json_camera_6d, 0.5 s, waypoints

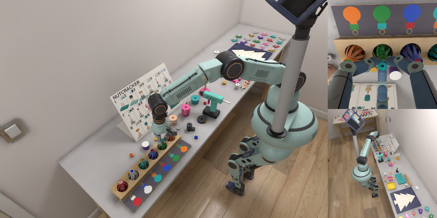R -11 159 1085, 6 71 70, -95 27 -19, 17, tips 0 -16 146, 14 8 146, -15 8 146. Base. Camera 970, -6 -71 -70
{"arm": {"position": [-0.011, 0.159, 1.085], "rotation": [0.320, 0.647, -0.692, -0.945, 0.267, -0.187], "gripper": 0.017, "thumb": [0.000, -0.016, 0.146], "index": [0.014, 0.008, 0.146], "middle": [-0.015, 0.008, 0.146]}, "base": [0.000, 0.000, 0.000]}

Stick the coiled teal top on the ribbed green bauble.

{"arm": {"position": [-0.011, 0.159, 1.085], "rotation": [0.320, 0.647, -0.692, -0.945, 0.267, -0.187], "gripper": 0.028, "thumb": [0.000, -0.023, 0.147], "index": [0.020, 0.011, 0.147], "middle": [-0.020, 0.011, 0.146]}, "base": [0.000, 0.000, 0.000]}
